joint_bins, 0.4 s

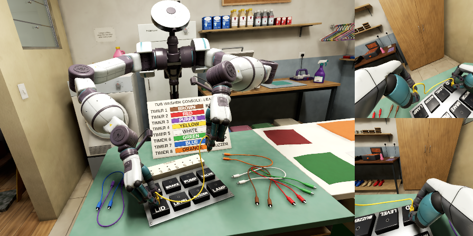R joints 104 40 -113 79 43 -22 104, 916 -176 52, 20 50 -84, 96 -28 6, 0, tips 23 44 152, 25 69 155, 9 56 79. L joints 97 32 -76 87 55 -65 62, 870 33 218, 1 -24 -97, -100 0 -1, 0, tips 24 -44 153, 26 -71 155, 9 -56 79. Torso joints 510. Base. Camera 1442 -127 536, -93 8 -35, 11 99 -7

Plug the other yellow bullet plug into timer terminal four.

131 130 127 132 128 128 130 0 127 105 137 123 154 140 128 128 128 125 128 128 147 133 130 118 0 128 128 128 128 128 128 128 128 128 128 128 128 128
